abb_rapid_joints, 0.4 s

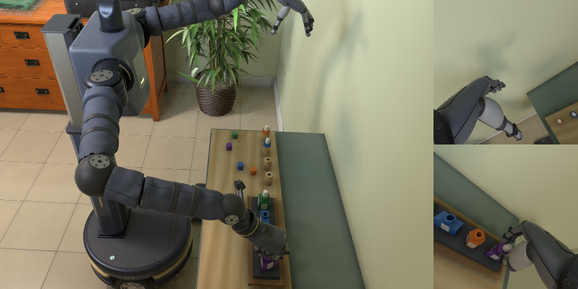R joints 94 83 -111 85 86 -35 8, 538 -551 107, 2 -1 -100, 100 -5 2, 20, tips 14 29 124, 24 64 125, 6 65 125, -10 43 55, -22 42 51. L joints 98 15 -54 75 55 -106 46, 625 76 450, 0 0 -100, -100 0 0, 96, tips 15 12 123, 21 -106 124, 4 -106 125, -13 -107 122, -28 -104 102. Torso joints 693. Base. Camera 399 -1105 985, -1 75 -66, 100 3 2
T_ROB_R: MoveAbsJ [93.7,82.7,-110.9,85.1,86.0,-34.8,8.4], vmax, fine, tool0;
T_ROB_R: g_MoveTo 20.3;
T_ROB_R: Set_thumb [13.7,29.4,124.0];
T_ROB_R: Set_index [23.8,64.5,124.8];
T_ROB_R: Set_middle [6.1,65.0,124.9];
T_ROB_R: Set_ring [-9.8,42.8,55.5];
T_ROB_R: Set_little [-21.8,42.0,50.7];
T_ROB_L: MoveAbsJ [98.5,15.1,-54.4,74.7,54.9,-105.9,45.7], vmax, fine, tool0;
T_ROB_L: g_MoveTo 96.0;
T_ROB_L: Set_thumb [15.1,12.0,123.1];
T_ROB_L: Set_index [21.1,-105.7,124.2];
T_ROB_L: Set_middle [4.0,-106.2,125.3];
T_ROB_L: Set_ring [-12.5,-106.9,121.5];
T_ROB_L: Set_little [-28.1,-104.4,102.2];
Set_torso [693.3];
Set_base [0.0,0.0,0.0];

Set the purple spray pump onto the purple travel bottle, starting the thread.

T_ROB_R: MoveAbsJ [93.1,79.8,-111.0,92.4,53.5,-49.6,64.4], vmax, fine, tool0;
T_ROB_R: g_MoveTo 4.6;
T_ROB_R: Set_thumb [15.5,43.2,120.0];
T_ROB_R: Set_index [22.7,59.0,123.4];
T_ROB_R: Set_middle [6.1,58.0,122.5];
T_ROB_R: Set_ring [-9.9,42.8,55.6];
T_ROB_R: Set_little [-21.1,41.2,51.4];
T_ROB_L: MoveAbsJ [98.0,15.3,-54.5,75.2,54.8,-105.8,45.9], vmax, fine, tool0;
Set_torso [696.8];
